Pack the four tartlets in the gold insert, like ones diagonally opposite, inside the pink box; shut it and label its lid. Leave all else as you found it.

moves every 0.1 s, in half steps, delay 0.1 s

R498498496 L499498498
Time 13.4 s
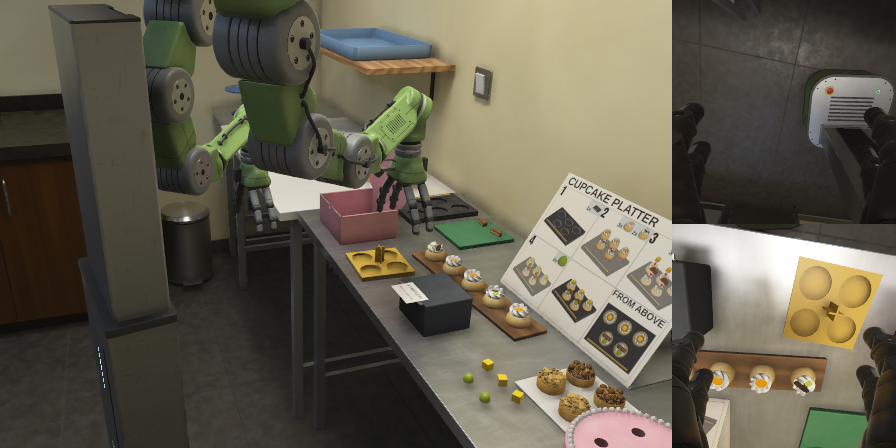C524 R543639584500600500451500587126t518426647i518574647m482574647r482426647e506584517 L453655618500600500549500413126t518574647i518426647m482426647r482574647e427599545

R499492469500518500500
R498482424501544497500
R498474390500564496500
R497470379500570496500
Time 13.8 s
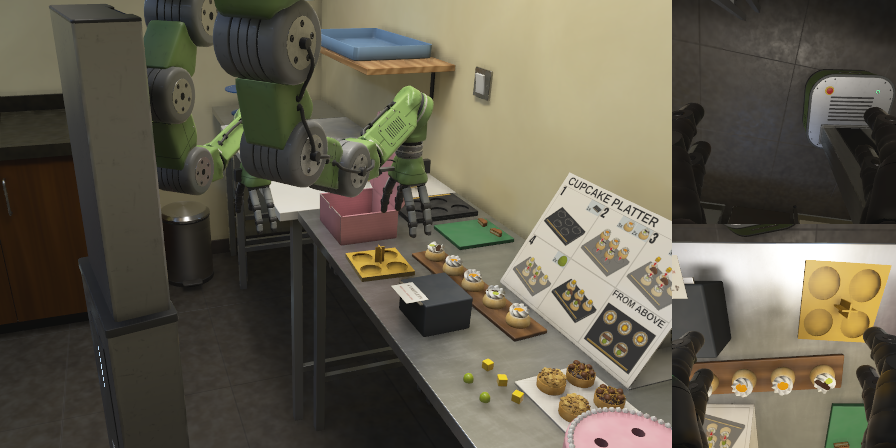C524 R543636572502600500475500597126t518426647i518574647m482574647r482426647e502587507 L453656618500600499549500413126t518574647i518426647m482426647r482574647e427599545

R497470379499572498500
R496474382499572498500
R497474384499572498500
R497474384496572497500
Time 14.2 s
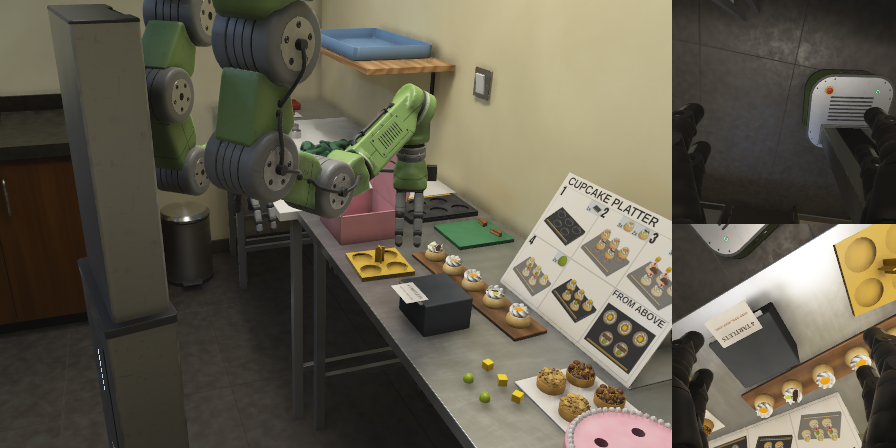C524 R543630548504600500525499597126t518426647i518574647m482574647r482426647e494587490 L453655618500600500549500413126t518574647i518426647m482426647r482574647e427599546

R498478411497556499500
R498488454497528499500
hold
hold
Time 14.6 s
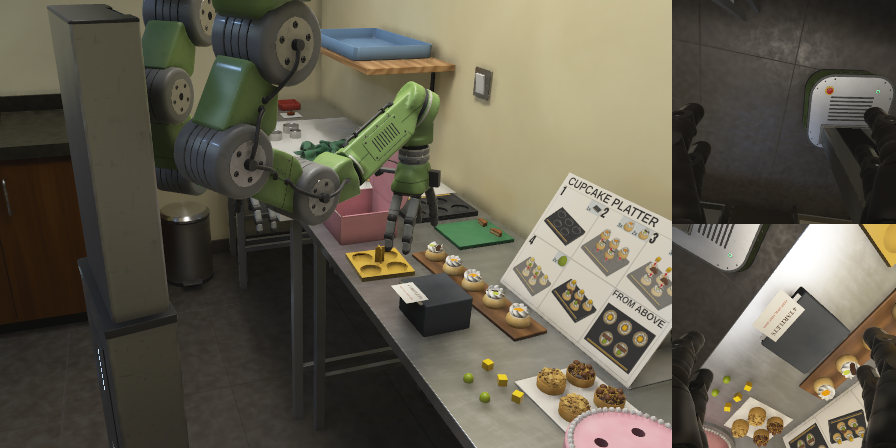C524 R543627536505600498548499588126t518426647i518574647m482574647r482426647e490586483 L453655618500600500549500413126t518574647i518426647m482426647r482574647e427599546

R503504494 Lt500499500i500501500m500501500r500499500
R518518461500494500500t500506500i500494500m500494500r500506500e495520487 L499500498t500494500i500506500m500506500r500494500e500498500
R499498498500500500500t500512500i500489500m500488500r500512500 Lt500488500i500512500m500512500r500488500
R488490515t500511500i500489500m500489500r500511500 Lt500489500i500511500m500511500r500489500
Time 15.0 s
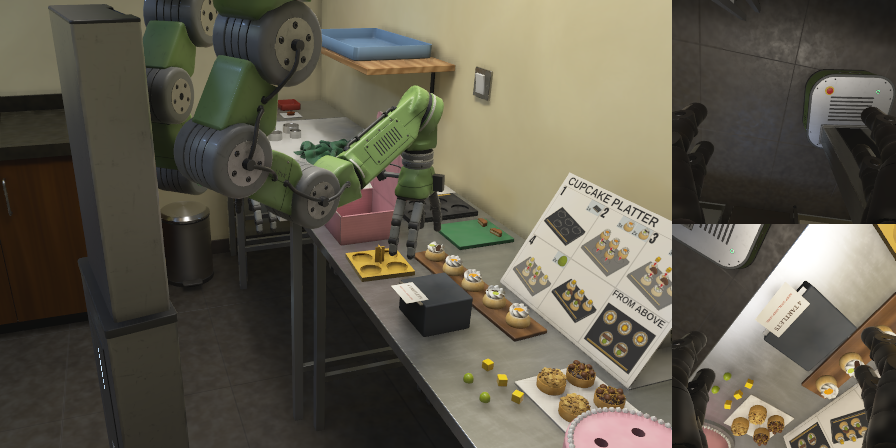C524 R544628536505600498548499588113t518435647i518565647m482564647r482436647e490587482 L453655618500600500549500413113t518565647i518435647m482435647r482565647e427599546

Rt500509499i500490499m500490499r500511499 Lt500491500i500511500m500511500r500489500
Rt500506500i500489500m500489500r500511500 Lt500494500i500511500m500511500r500489500
Rt500505500i500489500m500489500r500511500 Lt500495500i500511500m500511500r500489500
Rt500506500i500489500m500489500r500511500 Lt500495500i500511500m500511500r500489500
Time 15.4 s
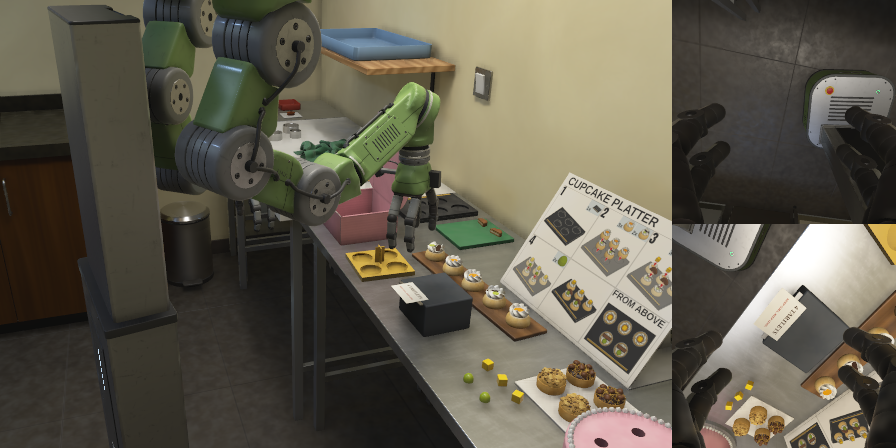C524 R543628536505600498548500588094t518443647i518553647m482553647r482447647e490586483 L453655618500600500549500413094t518557647i518447647m482447647r482553647e427599545

Rt500507500i500496500m500496500r500504500 L499498498t500493500i500511500m500511500r500489500
Rt500508500i500496500m500496500r500504500 Lt500492500i500511500m500511500r500489500
Rt500501500i500498500m500498500r500502500 Lt500492500i500512500m500512500r500489500
Rt500504500i500485499m500485499r500515499 Lt500491500i500512500m500512500r500488500
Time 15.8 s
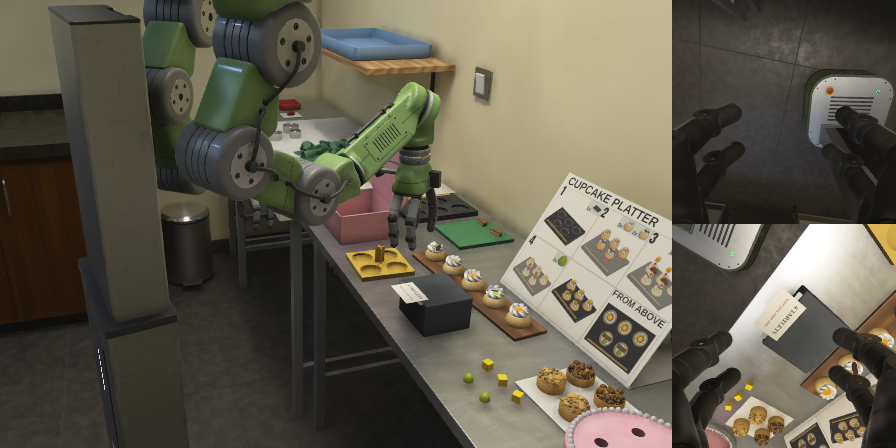C524 R543628536505600498548500588080t518451647i518547647m482547647r482453647e490586483 L453655618500600500549500413071t518547647i518460647m482460647r482540647e427599545

Rt500499500i500498500m500499500r500501500 Lt500491500i500512500m500512500r500488500
Rt500503500i500498500m500499500r500501500 Lt500492500i500512500m500512500r500488500
Rt500503500i500506500m500506500r500494500 Lt500489500i500512500m500512500r500488500
Rm500503500 Lt500488500i500506500m500506500r500494500
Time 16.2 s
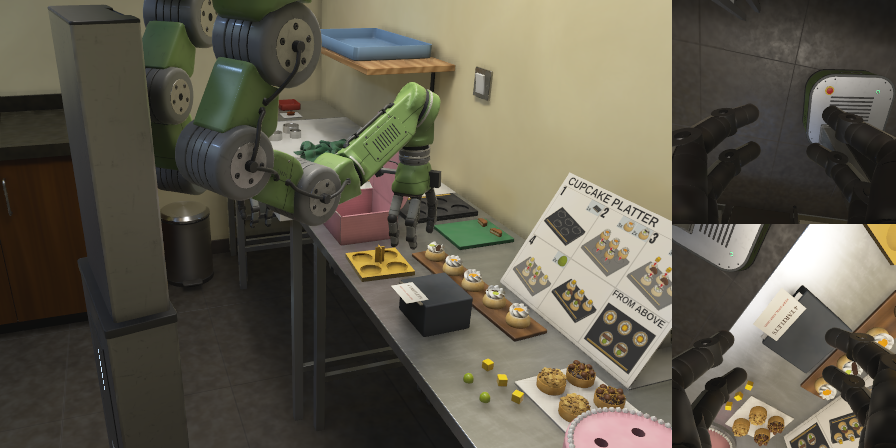C524 R543628536505600498548500588073t518453647i518543647m482543647r482457647e490586483 L453655618500600500549500413045t518536647i518475647m482475647r482525647e427599545

Ri500503500 Lt500487500i500505500m500505500r500495500
Lt500494499i500502499m500502499r500498499
Lt500493498i500514496m500514496r500486496
R502500495 L499498503t500497500i500501500m500501500r500499500
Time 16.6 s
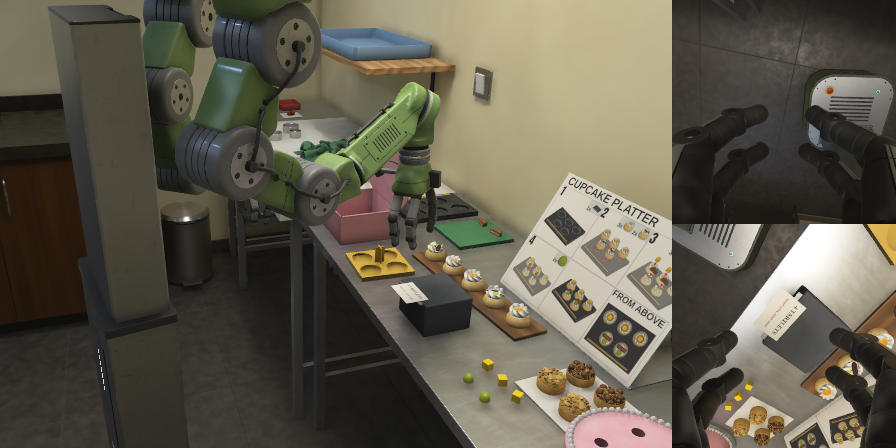C524 R543628536505600498548500588075t518454647i518545647m482545647r482455646e490586483 L453655618500600500549500413022t518523646i518485645m482485645r482515645e427599545

R515514465500496500500 L504490520t500496499i500504499m500504499r500496499
R533532430499490498500 L509482543t500489497i500511496m500511496r500488496
R543544410499486498500 L513476554t500499501i500496501m500496501r500503501
R544544407501486497500 L514476556r500507502
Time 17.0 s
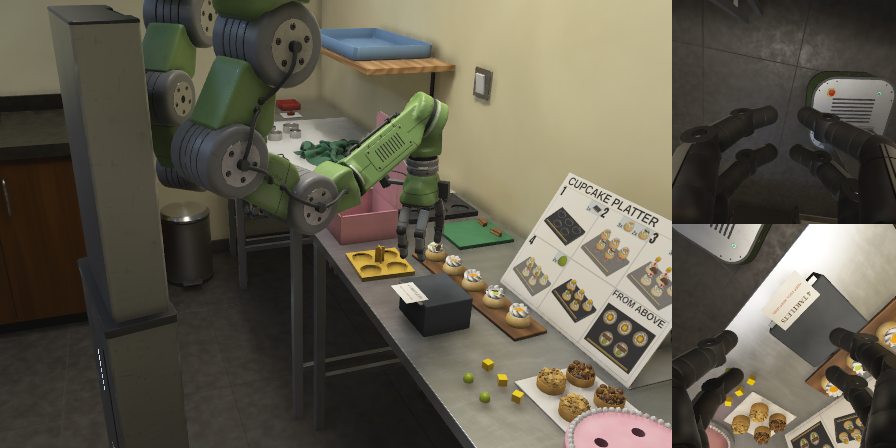C524 R550634523505600498542500591075t518454647i518545647m482545647r482455646e489590478 L455652627500600499549500413015t518517646i518487645m482487645r482513645e430599553

R545542406499486498500 L512476557
R546538408498486496500 L512476557
R546532408498488496500 L513476559
R544526407498488496500 L513476559
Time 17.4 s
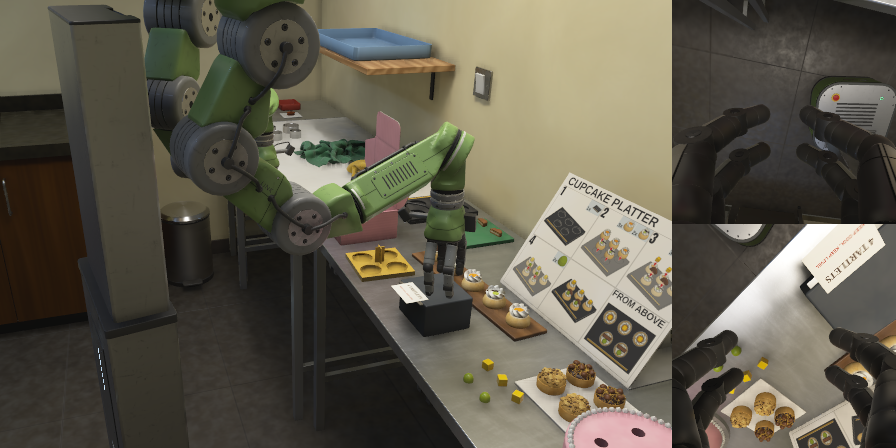C524 R560642504506600499533499594075t518454647i518545647m482545647r482455646e487595474 L458647639500600499549499413024t518520647i518480647m482480647r482520646e434597565

R544520404498486496500 L512476557
R547512401498486496500 L511476555
R549504400498486496500 L507484535
R551496399498486496500 L502492512
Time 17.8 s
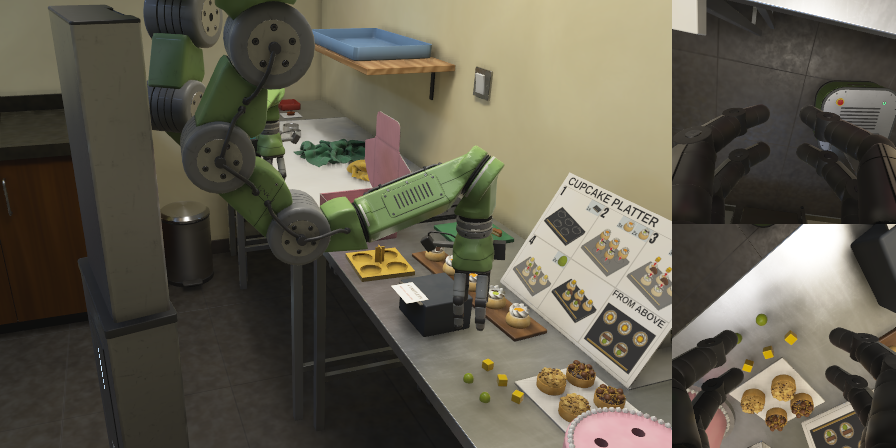C524 R568644487508600499525499597075t518454647i518545647m482545647r482455646e489598473 L460644648500600499549499413024t518520647i518480647m482480647r482520646e437595576

R549490400498488496500
R551484399498488496500
R550484397498486496500 L499498498
R546484403498486496500
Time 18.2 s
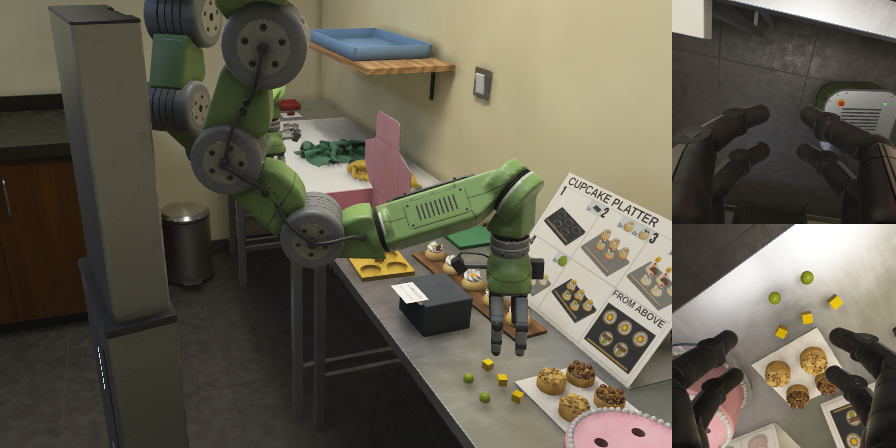C524 R580642464510600500514499599075t518454647i518545647m482545647r482455646e498597470 L460644648500600500549500413024t518520647i518480647m482480647r482520646e437595576

R532488436
hold
R501496497497500499500
hold
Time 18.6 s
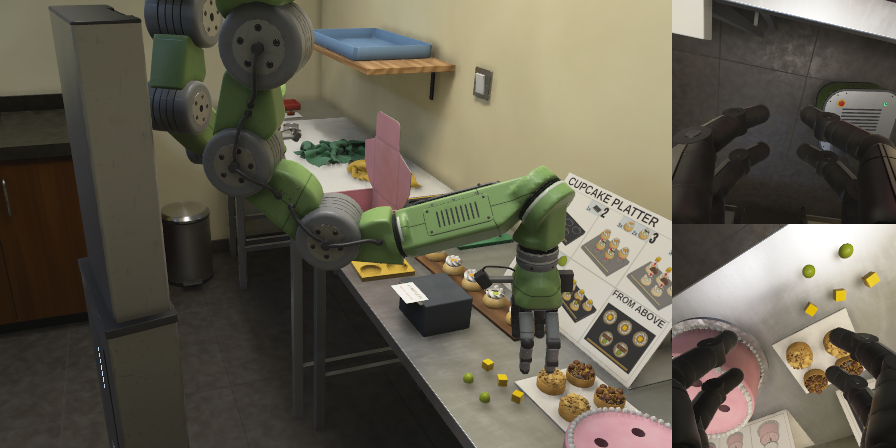C524 R583641458510599500512499599075t518454647i518545647m482545647r482455646e502596468 L460644648500600500549500413024t518520647i518480647m482480647r482520646e437595576

hold
hold
R499500498
L498498496
hold
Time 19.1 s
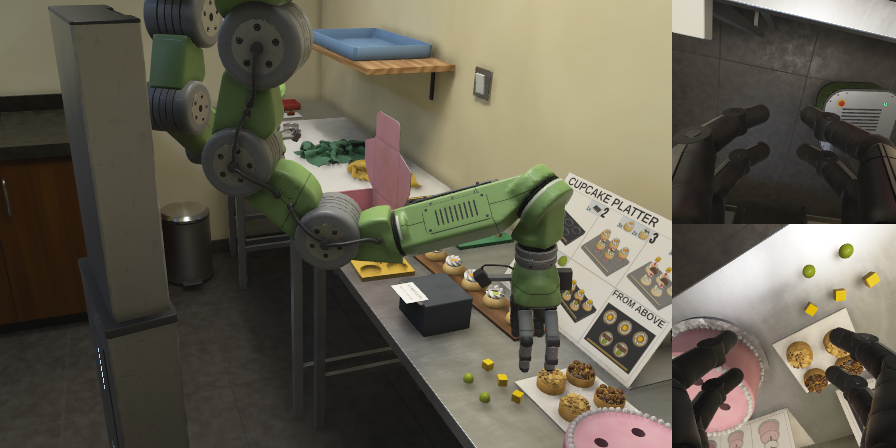C524 R583641458510599499512500599075t518454647i518545647m482545647r482455646e502596468 L460644648500600500549500413024t518520647i518480647m482480647r482520646e437595576

L497498499
hold
hold
B503501500
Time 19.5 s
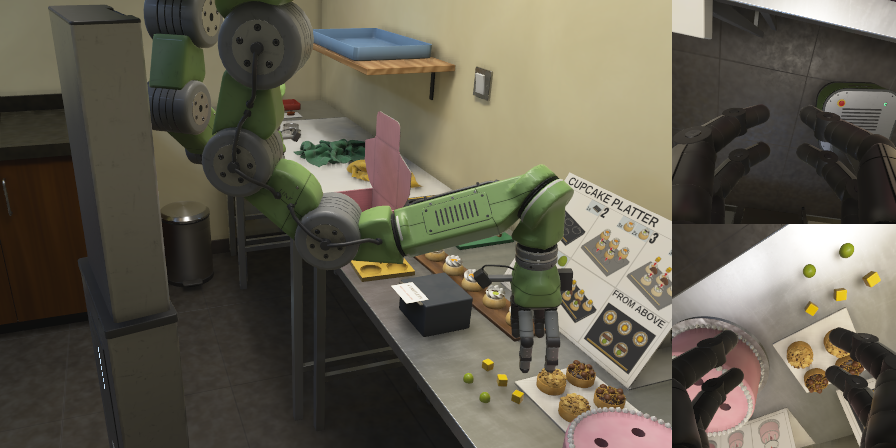C524 R583641458510599499512500599075t518454647i518545647m482545647r482455646e502596468 L460644648500600500549500413024t518520647i518480647m482480647r482520646e437595576

B511504498
B524509495
B537514492
B546517491
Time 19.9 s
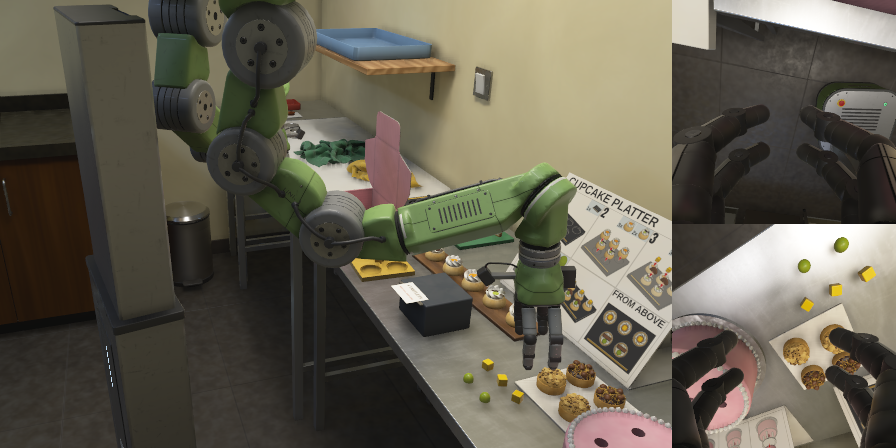C524 R587640462511599500513499599075t518454647i518545647m482545647r482455646e507596474 L466643653500600500548500412024t518520647i518480647m482480647r482520646e444595583

B549518490
B546517491
B538514492
L491494491 B526510495
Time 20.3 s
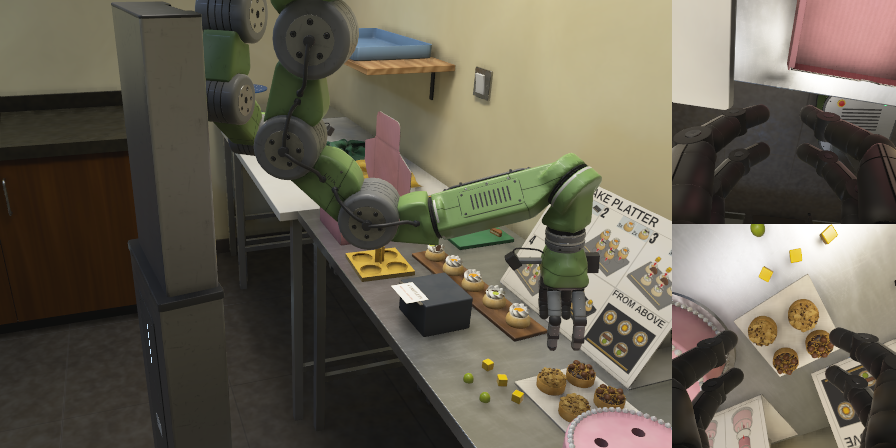C524 R602641477510600498516500599075t518454647i518545647m482545647r482455646e519596487 L487645671499600499545499411024t518520647i518480647m482480647r482520646e459595597

B512505498
hold
hold
hold
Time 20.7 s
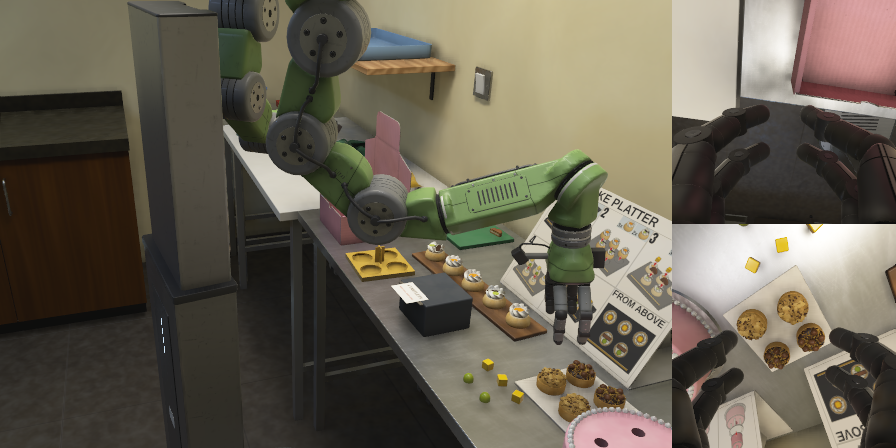C524 R601640476511599499516499599075t518454647i518545647m482545647r482455646e521596489 L485643670500600500545500411024t518520647i518480647m482480647r482520646e461595599

hold
hold
hold
hold
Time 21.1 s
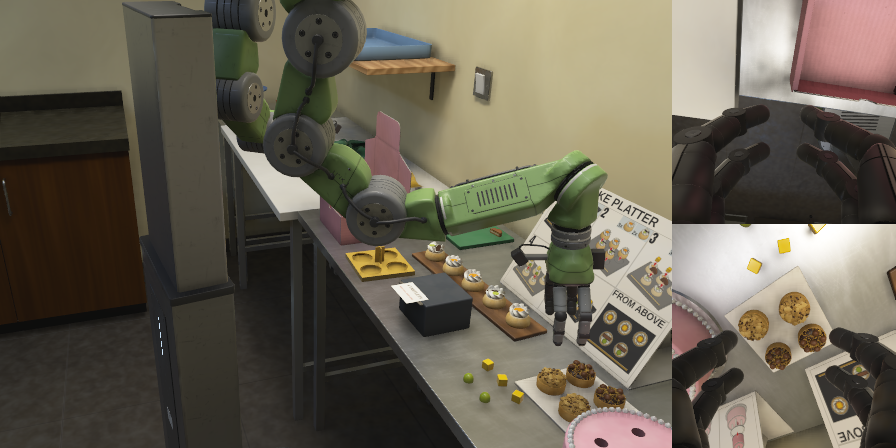C524 R602641477510599499516500599075t518454647i518545647m482545647r482455646e521596489 L487644671500600500545500411024t518520647i518480647m482480647r482520646e461595600

hold
hold
hold
R528518490502508504500t500505500i500495500m500495500r500505500
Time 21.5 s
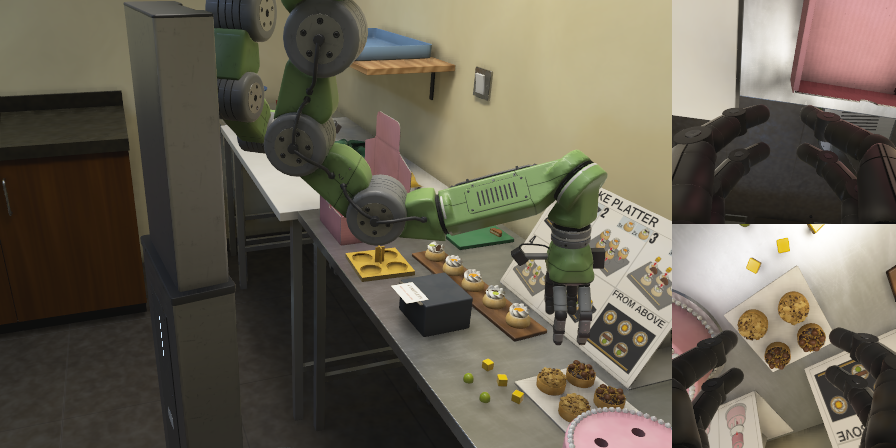C524 R601641476510599499516500599075t518454647i518545647m482545647r482455646e521596490 L486644671500600500545500411024t518520647i518480647m482480647r482520646e461595600

R559538483502518508500t500511500i500489500m500489500r500511500
R576546476503522510500t500503500i500495500m500495500r500506500
R575548474502522508500t500513498i500480497m500480497r500520497
R574546472502522508500t500504500i500497500m500497500r500503500
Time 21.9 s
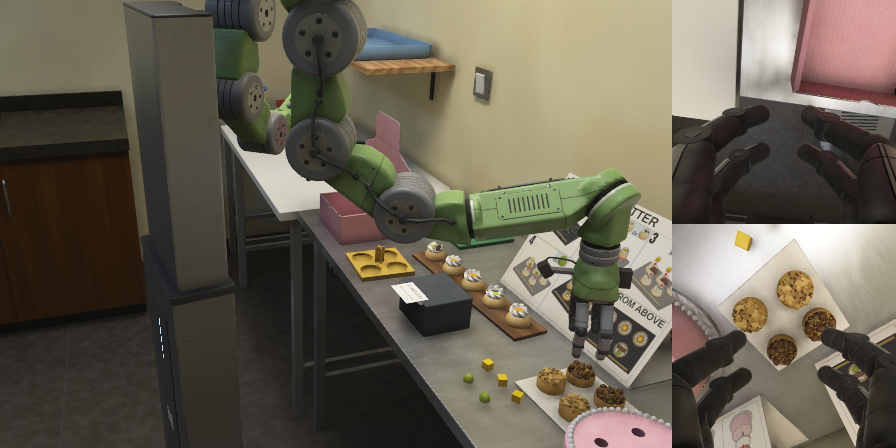C524 R615650473503600500529499596055t518463646i518535646m482535646r482466646e537593486 L487644671500600500545500411024t518520647i518480647m482480647r482520646e461595600

R564542475501520506500t500507499i500491499m500491499r500509499
R541524483499514503500t500499501i500504501m500504501r500495501
hold
hold
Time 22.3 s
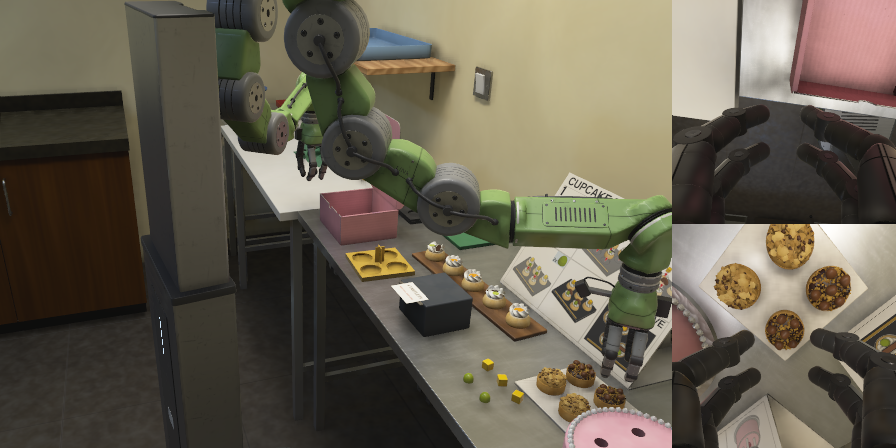C524 R624656469499600500539500592048t518467647i518532646m482531646r482468646e549588484 L487644671500600500545500411024t518520647i518480647m482480647r482520646e461595600

Rt500499500m500502500
hold
hold
R500532500
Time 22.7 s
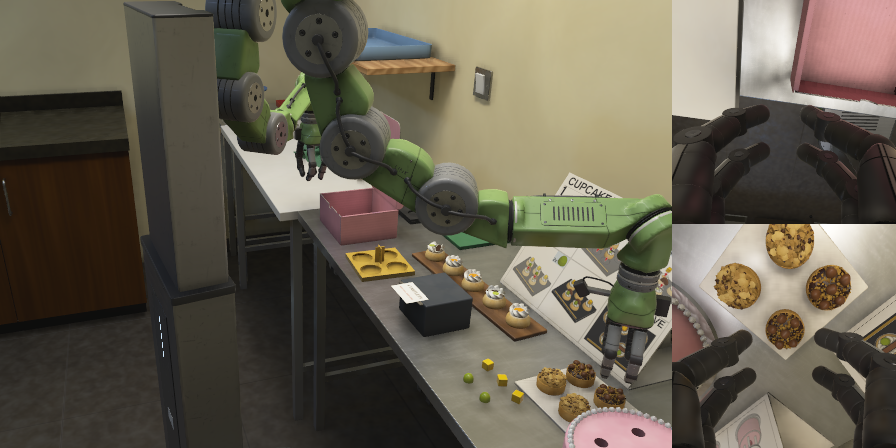C524 R624655469500600500539500592050t518467647i518533646m482533646r482466646e548589484 L486644671500600500545500411024t518520647i518480647m482480647r482520646e461595600

R500564500
R496568500
R497550499
R497542499
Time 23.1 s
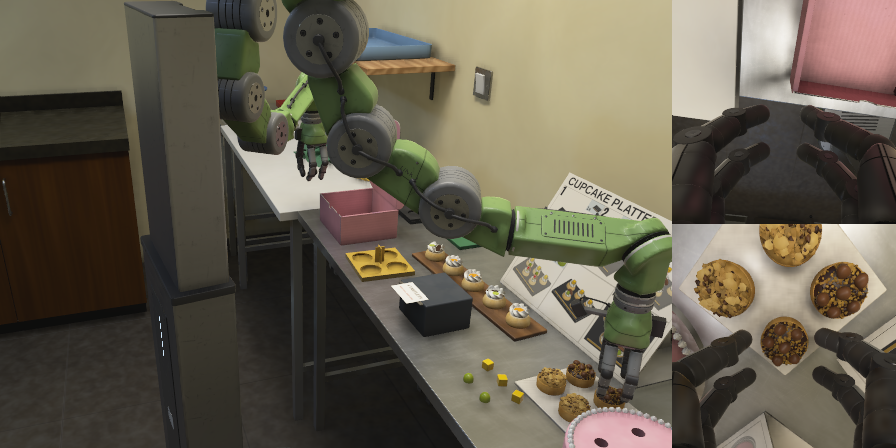C524 R624668469499600500539500592050t518467647i518533646m482533646r482466646e550590484 L487644671500600500545500411024t518520647i518480647m482480647r482520646e461595600

R498536501
R496524500
hold
hold
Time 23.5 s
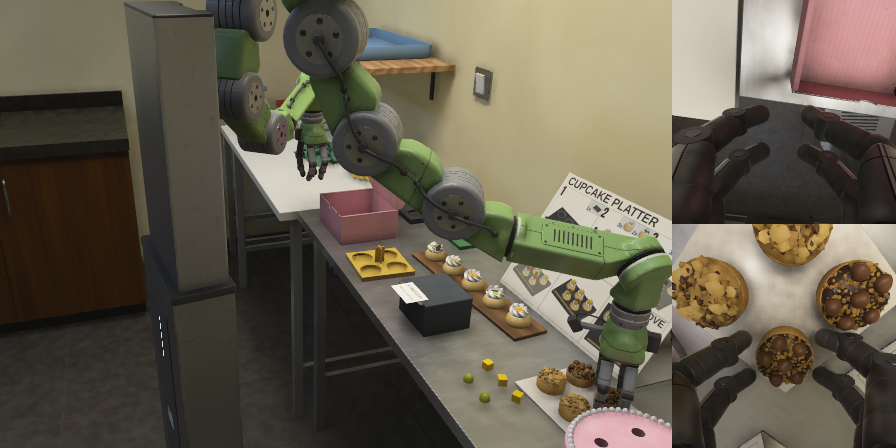C524 R624673469500600500539500592050t518467647i518533646m482533646r482466646e550591483 L487644671500600500545500411024t518520647i518480647m482480647r482520646e461595600

Rt500503500i500497500m500497500r500502500
R498498501t500505500i500495500m500495500r500505500
Rt500505500
Rt500505500i500495500m500495500r500505500
Rt500505500i500495500m500495500r500505500
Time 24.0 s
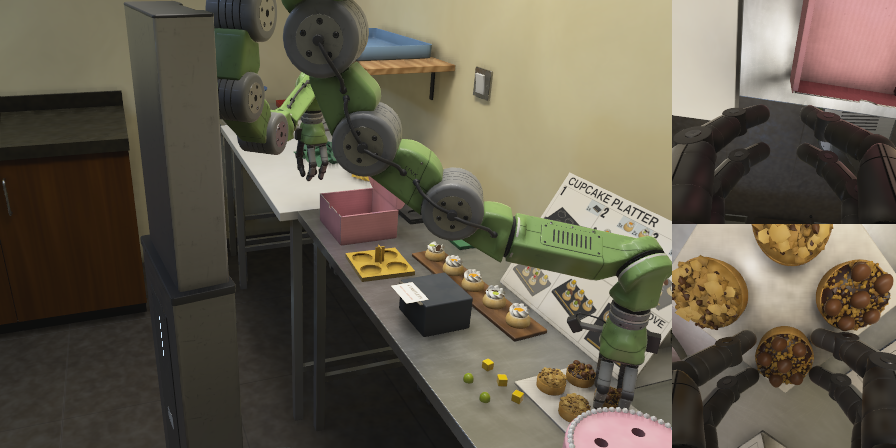C524 R624673469500600500539500592041t518471647i518529646m482529646r482470646e550591483 L487644671500600500545500411024t518520647i518480647m482480647r482520646e461595600

Rt500505500i500495500m500495500
Rt500501500i500499500m500495500r500504500
Rt500503499i500496499m500497499
Rt500507498i500491498m500492498r500508498
Ri500490497m500491497r500509497
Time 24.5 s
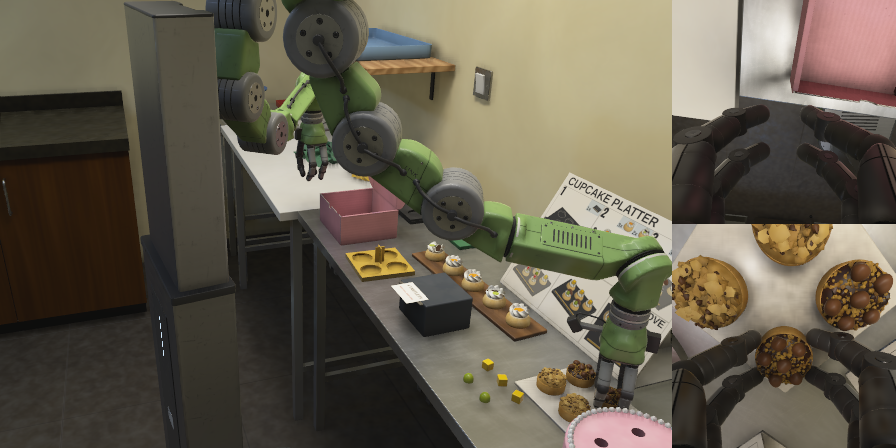C524 R624673469500600500539500592034t518475647i518525647m482525647r482474647e550591483 L487644671500600500545500411024t518520647i518480647m482480647r482520646e461595600

hold
Rr500508498
Ri500492498
hold
hold
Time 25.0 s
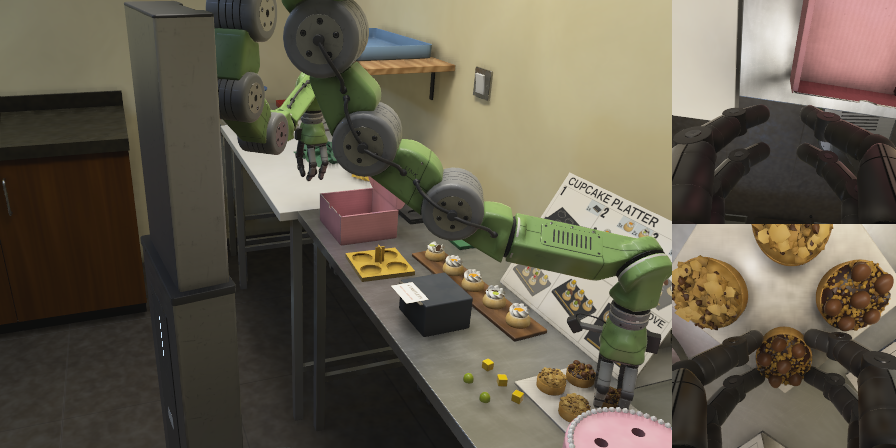C524 R624673469500600500539500592032t519476647i518524646m482524646r482475646e550591483 L487644671500600500545500411024t518520647i518480647m482480647r482520646e461595600

hold
hold
R497496499
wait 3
R498468501
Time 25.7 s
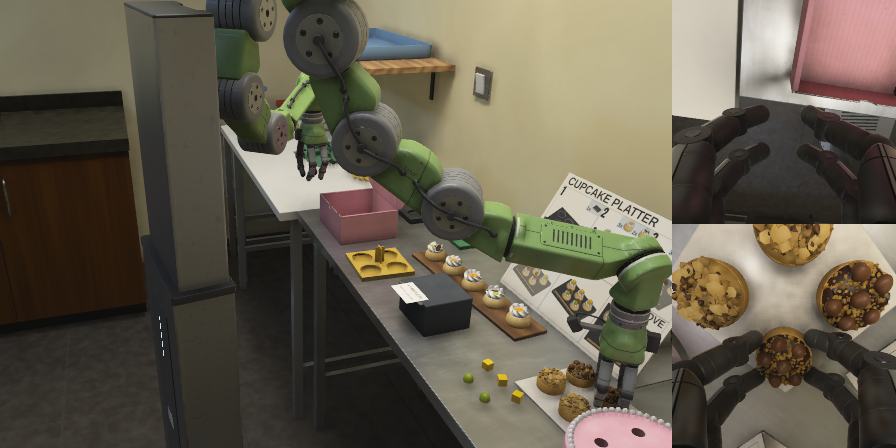C524 R624673469500600500539500592032t519476647i518524646m482524646r482475646e550591483 L487644671500600500545500411024t518520647i518480647m482480647r482520646e461595600

R498438501
R497422504
R489430510t500507498i500490498m500490498r500510498
R476444531t500508497i500489497m500489497r500511497
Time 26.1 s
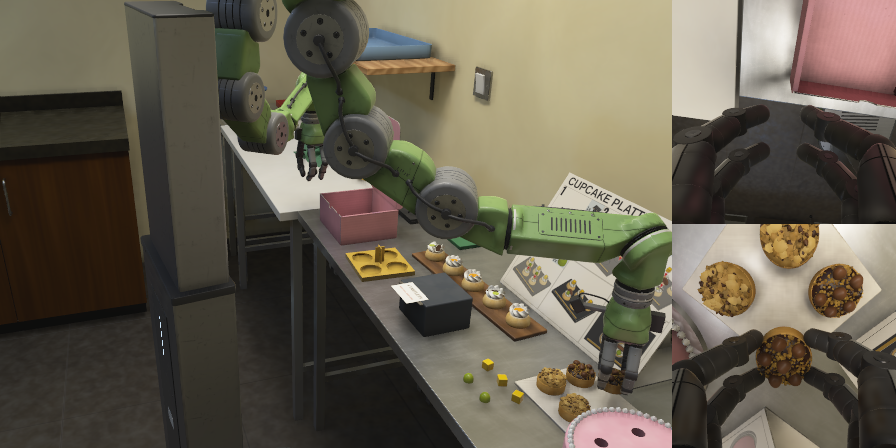C524 R623660470501600500539500592032t519476646i518524646m482524646r482475646e547590484 L487644671500600500545500411024t518520647i518480647m482480647r482520646e461595600

R461460555t500509497m500488497r500512497
R449472575501502502500i500489497
R443480584
R440484588501502502500
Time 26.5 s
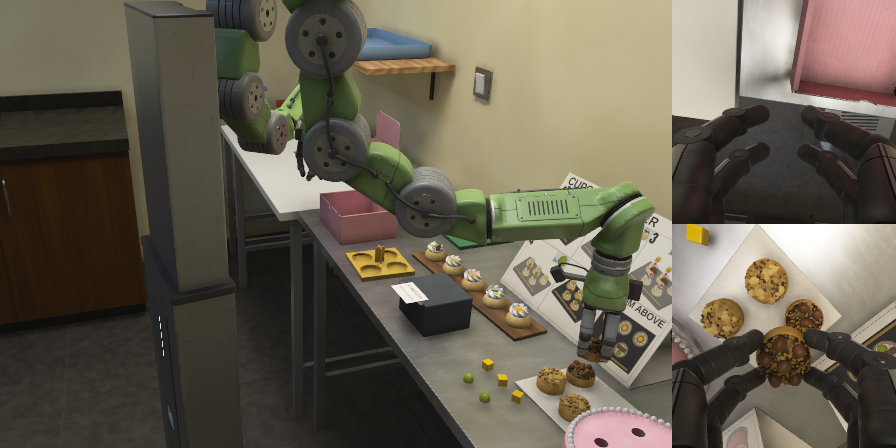C524 R614653484501600499540500592031t519477646i518524646m482523646r482476646e537593490 L487644671500600500545500411024t518520647i518480647m482480647r482520646e461595600

R440484588501502502500e447514528
R440484588e450514524
R440486588503502501500
R442488587
